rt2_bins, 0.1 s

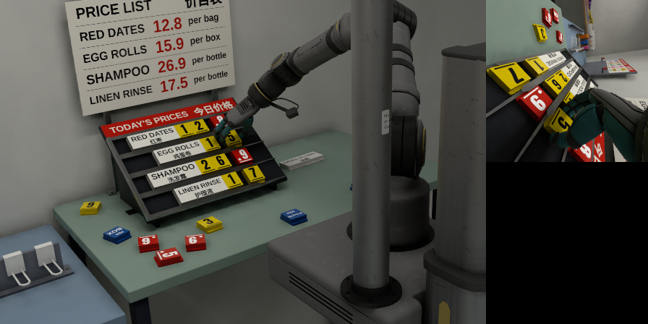R 590 1 124, 57 0 -82, 0 100 0, 39, tips 13 12 105, 18 64 105, 3 64 105. Base. Camera -639 706 574, 81 -48 -34, -53 -84 -7

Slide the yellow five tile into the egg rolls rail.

0 115 140 131 132 135 123 107 128 125 128 128 131 128 128 131 128 128 128 128
